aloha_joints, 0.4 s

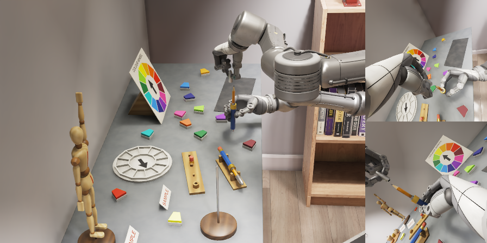R joints 6 0 -20 102 44 -18 49, 637 17 103, 32 95 3, 95 -32 4, 8, tips 16 36 135, 26 60 136, 7 61 135, -10 60 131. L joints 81 51 -77 114 63 -54 48, 645 28 243, -1 -2 -100, -74 67 -1, 1, tips 18 -38 122, 19 -61 123, 7 -48 70, -11 -46 62. Torso joints 764. Base. Camera 400 1544 1025, 22 -82 -52, -97 -23 -5
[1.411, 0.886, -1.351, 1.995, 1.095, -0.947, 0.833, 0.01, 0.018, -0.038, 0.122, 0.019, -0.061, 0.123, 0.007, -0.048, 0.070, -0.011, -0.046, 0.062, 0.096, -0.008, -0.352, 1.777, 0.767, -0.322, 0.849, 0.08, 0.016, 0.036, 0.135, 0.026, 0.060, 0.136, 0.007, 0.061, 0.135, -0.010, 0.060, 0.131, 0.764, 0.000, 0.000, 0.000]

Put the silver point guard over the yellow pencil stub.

[1.409, 0.885, -1.347, 1.987, 1.133, -0.916, 0.774, 0.00, 0.017, -0.041, 0.121, 0.020, -0.057, 0.122, 0.007, -0.048, 0.070, -0.011, -0.046, 0.062, 0.096, -0.009, -0.351, 1.779, 0.765, -0.323, 0.850, 0.00, 0.017, 0.062, 0.125, 0.022, 0.045, 0.130, 0.006, 0.056, 0.133, -0.011, 0.057, 0.130, 0.764, 0.000, 0.000, 0.000]
